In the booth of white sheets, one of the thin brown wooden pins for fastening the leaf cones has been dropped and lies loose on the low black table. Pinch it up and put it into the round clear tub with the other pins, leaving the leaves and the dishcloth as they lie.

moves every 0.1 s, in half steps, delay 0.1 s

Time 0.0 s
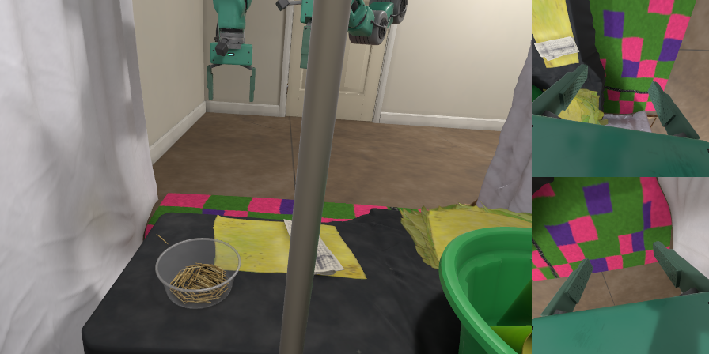C523 R478546492500600500400500497104e469508583 L529519474498600499527501596104e582492545

hold
B500500505
B500500517
B500501533
B500501547
B500502560
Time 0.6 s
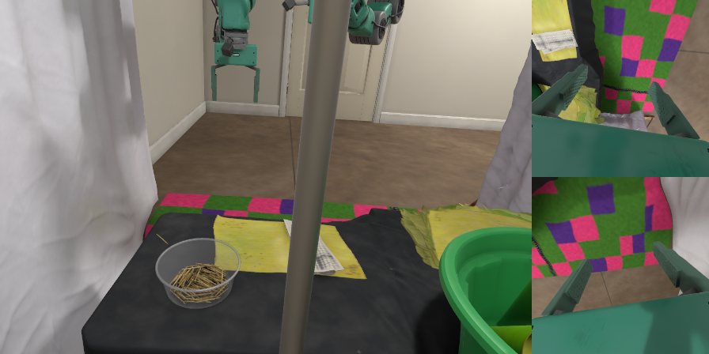C523 R483546489500600500400500491104e468508580 L534519475498600499520501598104e583492547

B500502568
B500502570
B500501569
B500501563
B500501554
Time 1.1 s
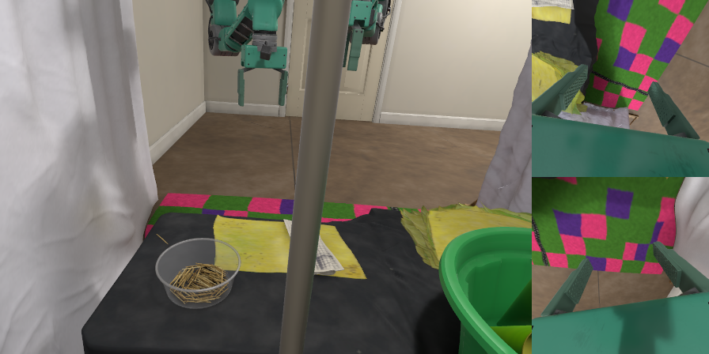C523 R502546479500600500406500466104e465508564 L556518478498600499495501600104e585492560

B501501540
B501501525
hold
hold
hold
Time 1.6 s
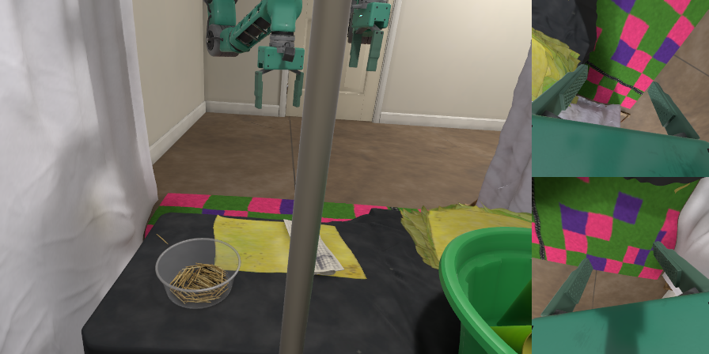C523 R511546476500600500410500457104e465508555 L564518481499600498485501599104e584492567

hold
hold
R502500499500546500460
R500500500500592500460
R498500501500610500460
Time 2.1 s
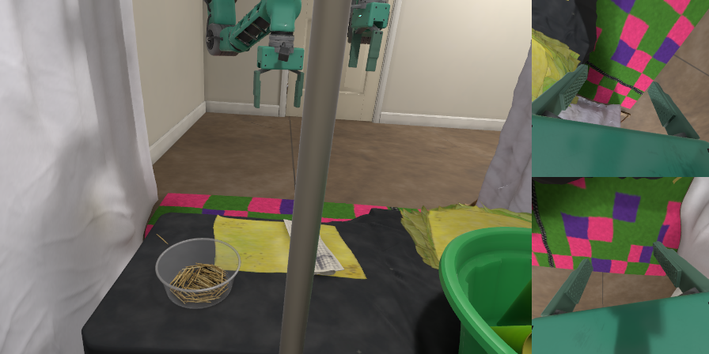C523 R511546477500600500402500478104e465507556 L564518481499600499485501599104e584492567

R498500501500610500500e500490503
R500500500500610500460
R502500499500612500460e500500500
R500500500500614500461e500502500
R500500500500612500500e502504499
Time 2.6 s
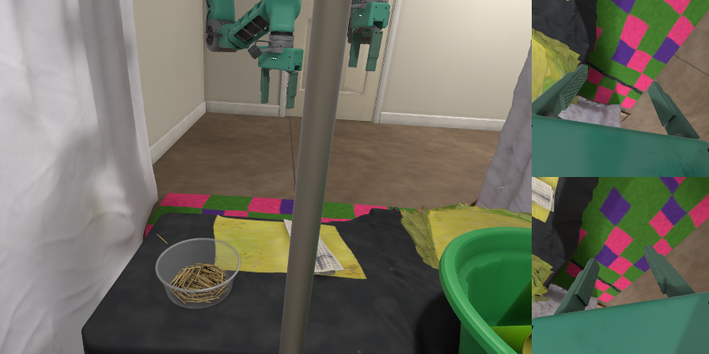C523 R511546477500600500430500571072e465504556 L564519481499600498485501599104e584492567

R500500500500614500500e502500499
R500500500500614500500e500500500
R500500500500612500500e500504500 Le500498500
R500500500500610500500
R500500500500614500500
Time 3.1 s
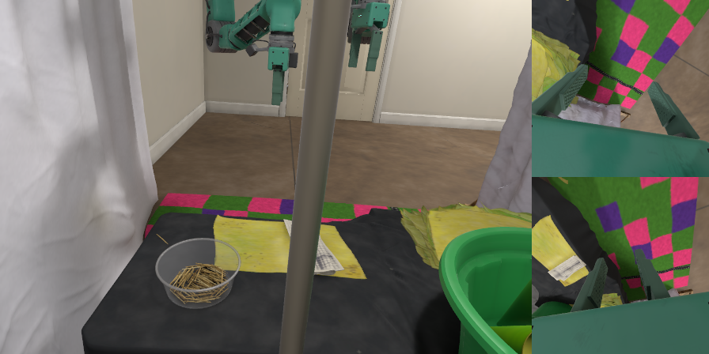C523 R511546477500600500524500597046e465505556 L564519481499600499485501599104e584492567

R500500500500614500500
R500500500500614500500
R500500500500612500500
R500500500499612498500
R500500500499612498500
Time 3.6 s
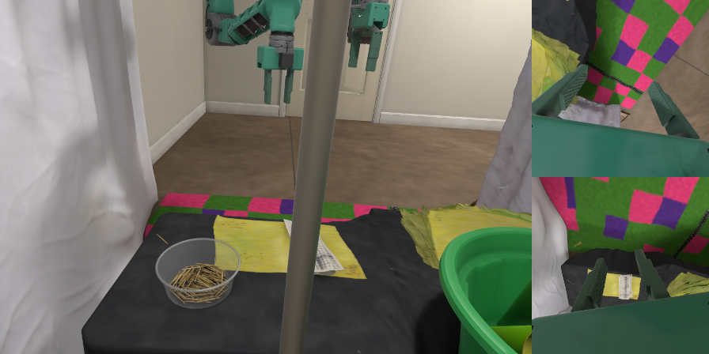C523 R511546477500600500596500529046e464500557 L564519481499600499485501599104e584492567

R500498500500610500500
R502498499500612500500
R502500499500614500500
R498502497500606497500
R483510480504580492500
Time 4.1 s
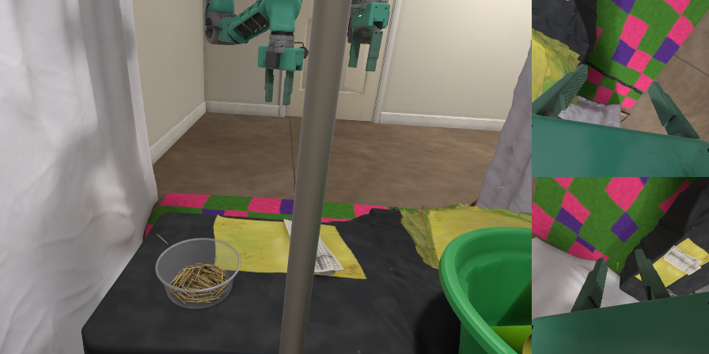C523 R511546477500600500575500434046e464499557 L564519481499600499485501599104e584492567

R469518461505550487500
R461520449504536482500
R460520448503534480500
R460520448502532482500
R463522448503532483500
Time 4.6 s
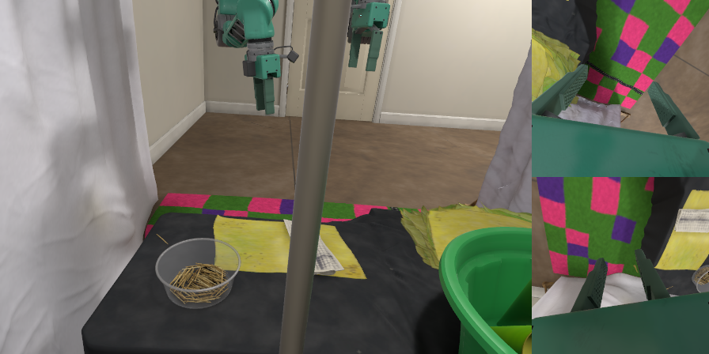C523 R501551464516599502536496407046e473501555 L564519481499600498485501599104e584492567

R463522448501532484500
R462520446500534483500
R462520446500534483500
R460520445498534484500
R462518446497532485500
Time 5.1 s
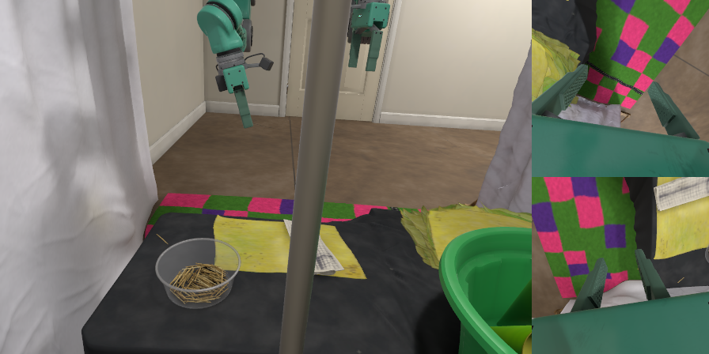C523 R492556452530595497508494400046e477503548 L564519481499600498485501599104e584492567

R462518446497532485500
R462520446498534484500
R460520445496534484500
R460518445494534485500
R459518446495534486500
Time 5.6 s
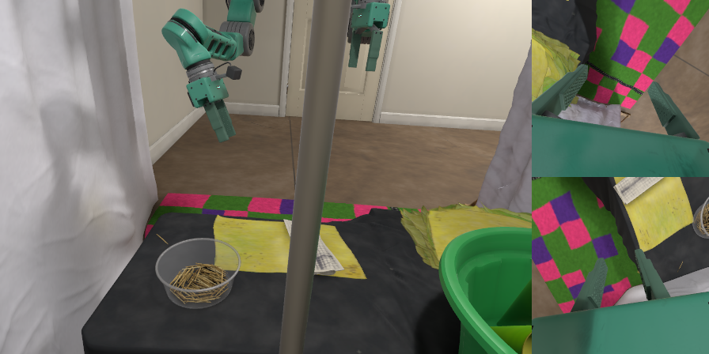C523 R482561437541590484477493403046e478506540 L564518481499600498485501599104e584492567

R459518446495534486500
R459518443495536486500
R459518443495536486500
R458518444493534487500
R458518444492536486500
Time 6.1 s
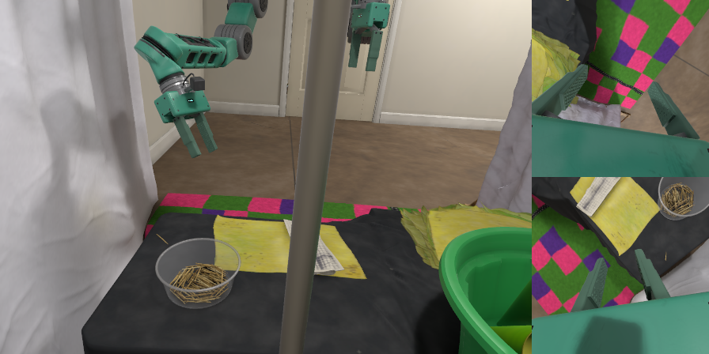C523 R471565422545583467447495415046e476508532 L564519481499600498485501599104e584492567

R458520444493536487500
R459518446492536489500
R456518445492536489500
R456518445492536489500
R458516449493532490500
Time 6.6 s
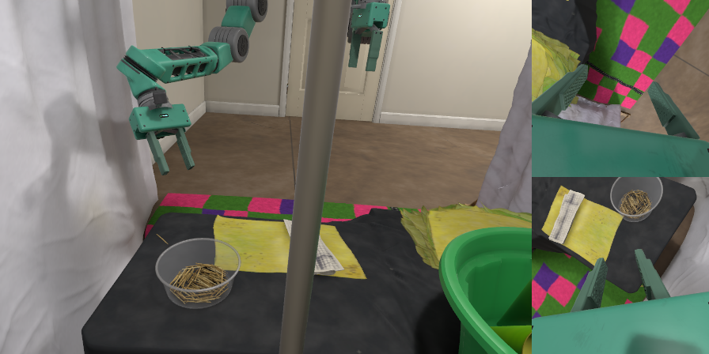C523 R460570408541575448423499437046e473510526 L564519481499600499485501599104e584492567

R474510467494522495500
hold
hold
hold
hold
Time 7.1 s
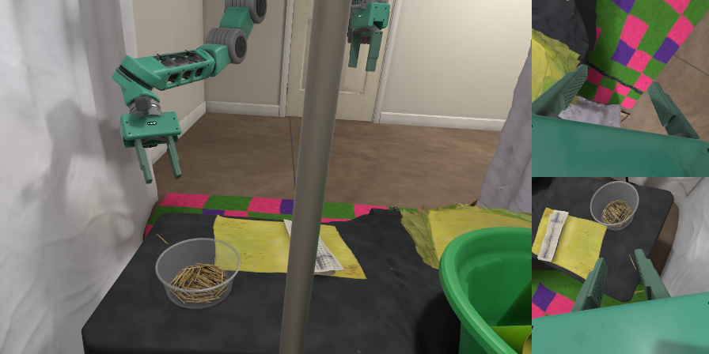C523 R455572402537572441415500447046e472511524 L564519481499600499485501599104e584492567

hold
hold
R500500500
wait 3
R500510500e499510498 L500510500e500510500
R502528499e499526498 L500528500e500528500
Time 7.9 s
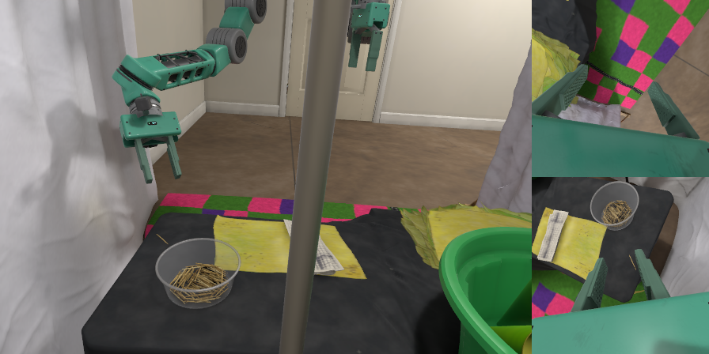C523 R455572402537572441415500447046e472511524 L564519481499600499485501599104e584492567

R500544500e499540498 L500544500e500542500
R500548500e499544498 L500548500e500548500
R500546500e499546498 L500548500e500548500
R500540500e500546500 L500540500e500542500
R500524500e500532500 L500524500e500526500
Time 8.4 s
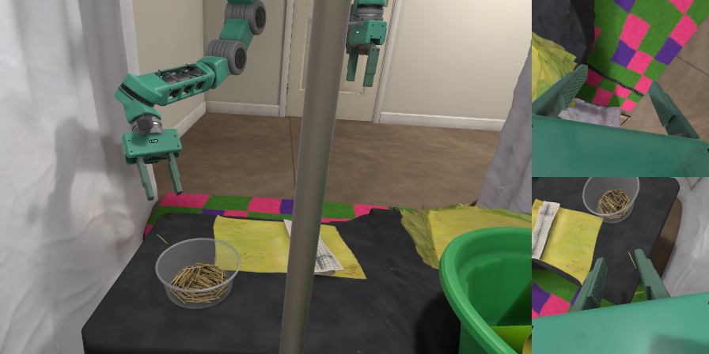C523 R455582402537572441415500447046e471520523 L564529481499600499485501599104e584502567

Re500512500
hold
hold
hold
hold
R500518483500498500472
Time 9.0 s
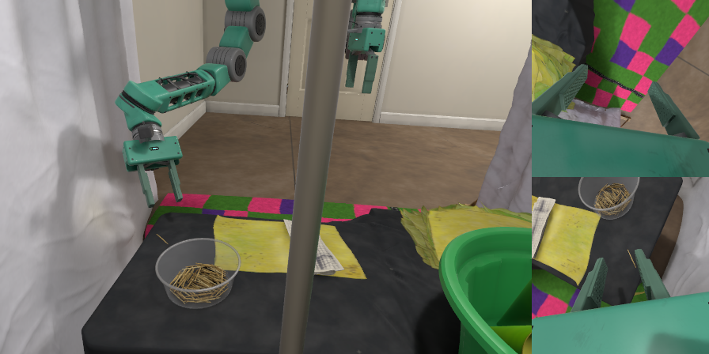C523 R455585402537572441415500447046e472524524 L564532481499600499485501599104e584505567

R498534467
R498544462
R496548471
R498548484
R501540494500500500500
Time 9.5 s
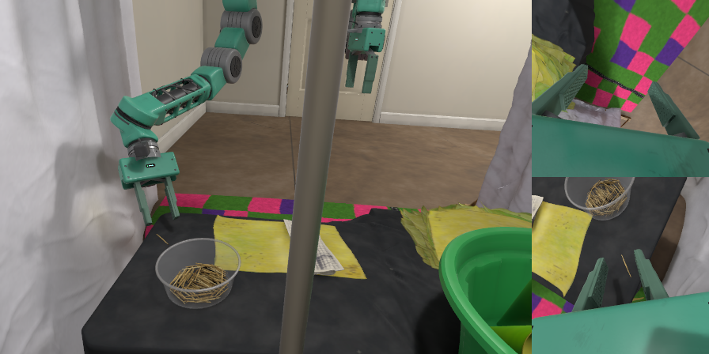C523 R455594395538572441416500446041e468524516 L564532481499600498485501599104e584505567

R500530500
R500522500
R499516498
R499514498
R501516502
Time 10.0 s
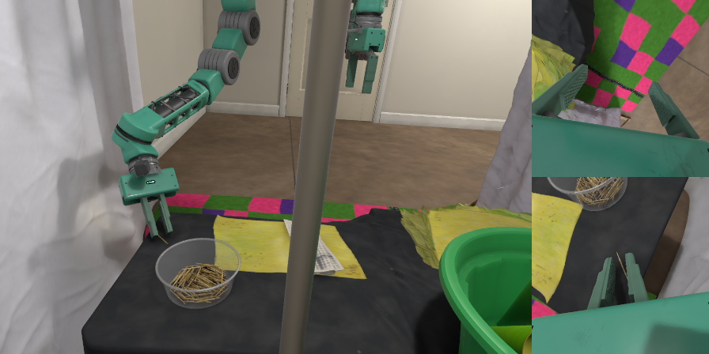C523 R455601394538572441416500446018e467525513 L564532481499600499485501599104e584505567

R501512502
R501512502
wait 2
R501514502501500502491
R501514502501500502491
R501514502501500502491
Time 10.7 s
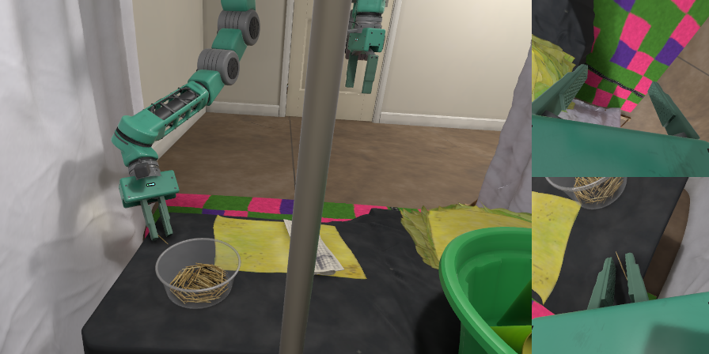C523 R455603394538571441416500446018e467525513 L564532481499600499485501599104e584505567

hold
R498512501501500502484 L500500500
hold
hold
hold
